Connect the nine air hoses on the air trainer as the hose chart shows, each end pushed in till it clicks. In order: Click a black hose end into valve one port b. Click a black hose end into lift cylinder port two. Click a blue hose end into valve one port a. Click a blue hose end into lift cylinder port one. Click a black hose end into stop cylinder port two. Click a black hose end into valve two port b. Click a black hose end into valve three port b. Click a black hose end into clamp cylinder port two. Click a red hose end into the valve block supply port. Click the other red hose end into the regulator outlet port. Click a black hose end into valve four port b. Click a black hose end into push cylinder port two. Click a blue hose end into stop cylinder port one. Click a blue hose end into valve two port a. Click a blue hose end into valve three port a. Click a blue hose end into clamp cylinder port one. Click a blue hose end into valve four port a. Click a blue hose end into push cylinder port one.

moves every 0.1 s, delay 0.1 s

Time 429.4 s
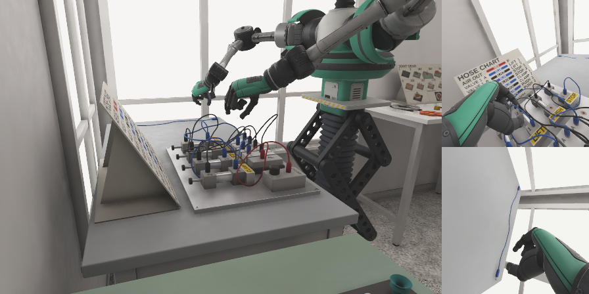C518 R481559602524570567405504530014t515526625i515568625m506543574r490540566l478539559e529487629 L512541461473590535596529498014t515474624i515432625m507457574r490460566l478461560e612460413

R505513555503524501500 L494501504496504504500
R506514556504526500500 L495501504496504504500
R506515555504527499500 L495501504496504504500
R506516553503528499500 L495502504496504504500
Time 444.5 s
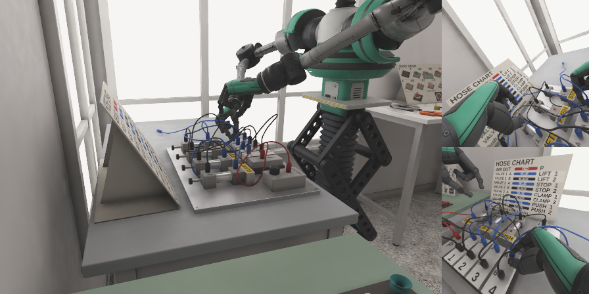C518 R511572511529579446412500453000t516538625i517560627m507545562r490543556l478542551e532507627 L507542464465590527589541479014t515474624i515432625m507457574r490460566l478461560e609467411

R500497501
hold
hold
hold
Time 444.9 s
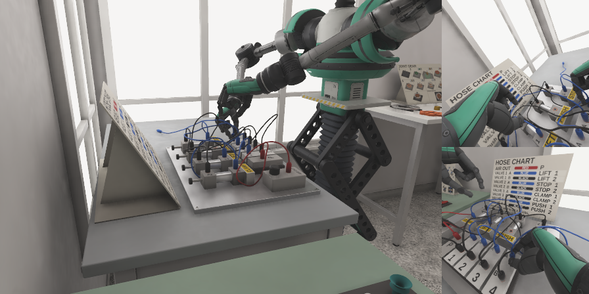C518 R511572511530579446412501453000t515538625i516560627m507545562r490543556l478542551e532506627 L507542464465590527589540479014t515474624i515432625m507457574r490460566l478461560e609467411

R500499501t503529487i505468485m500500501
R500500501t502516493i503480492m500500503r500498502l500500501
Rt501498498i500498497m500497506r500498507l501498505
R500499501t500489500i498507499m499499510r500499506
R498493505t500488500i498508499r500499504
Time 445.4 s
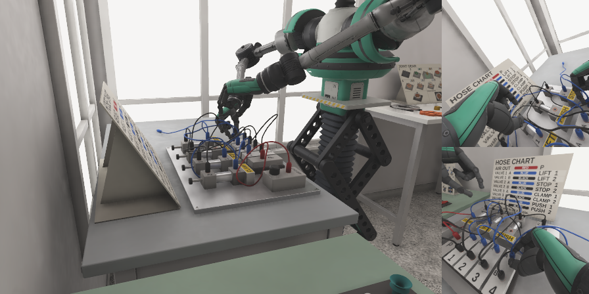C518 R511572511530579446412501453003t515534624i516562625m507543569r490541561l479540555e532506627 L507542464465590527589540479014t515474624i515432625m507457574r490460566l478461560e609467411

R496486511t499489501i498508500r500500502l500500502
R493477518t500496500i500503500m500500502r500500502l500500502
R489469524501499501500r500500502
R487463528504497506500t500501500i500499500r500500502l500500502
